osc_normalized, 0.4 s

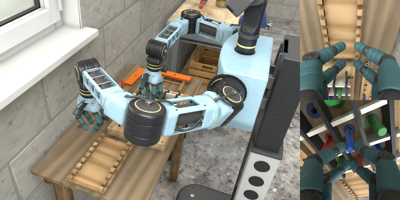R 389 -22 83, 4 11 -99, -93 36 0, 6, tips 19 -12 130, 19 11 131, -19 6 130, -19 -5 130. L 483 290 139, 0 -1 -100, 100 0 0, 13, tips 19 15 131, 19 -15 131, -19 -15 131, -19 14 131. Base. Camera 38 969 836, 27 -76 -59, -93 -36 4

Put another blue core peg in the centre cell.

[-0.004, -0.002, -0.016, 0.000, 0.000, 0.000, 1.00, 0.000, 0.000, 0.000, 0.000, 0.000, 0.000, 0.000, 0.000, 0.000, 0.000, 0.000, 0.000, 0.000, 0.000, 0.000, 0.000, 0.000, 0.000, 0.77, 0.000, 0.000, 0.000, 0.000, 0.000, 0.000, 0.000, 0.000, 0.000, 0.000, 0.000, 0.000, 0.000, 0.000, 0.000]
